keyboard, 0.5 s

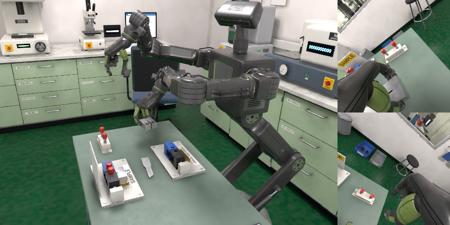R -207 302 1102, 0 100 0, -94 0 -33, 21, tips 15 21 124, 15 72 125, 6 43 75, -10 40 66, -22 39 60. L -93 526 1122, 1 100 -2, 87 0 50, 52, tips 15 -13 124, 24 -80 125, 7 -79 126, -10 -43 56, -22 -42 51. Base. Camera 611, 1 40 92, 100 -2 0

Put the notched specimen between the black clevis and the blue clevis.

R> a8 f30 s14 q3 L> d83 r24 s44 k1 e33 x15
